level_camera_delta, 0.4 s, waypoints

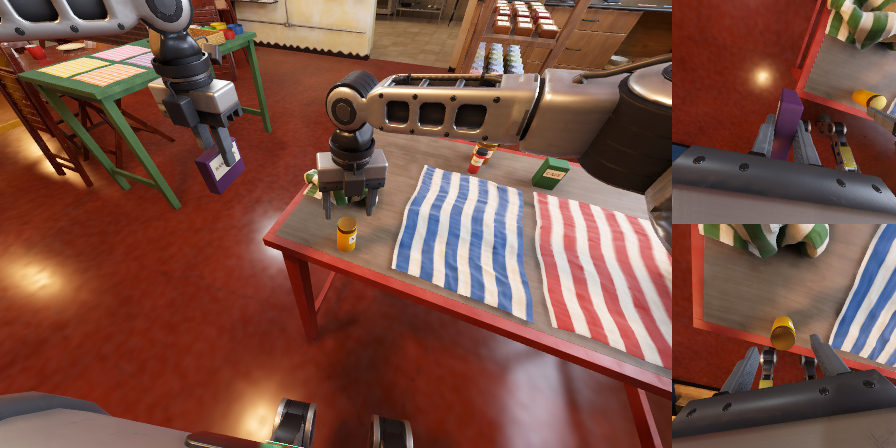R 25 350 342, 0 100 1, 99 0 11, 71. L -204 251 378, 0 100 0, 95 0 -32, 24. Base. Head 9 49. Camera 1263, 0 75 66, 100 0 0

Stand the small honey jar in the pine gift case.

R497561501500500500500 L500499500500500500498
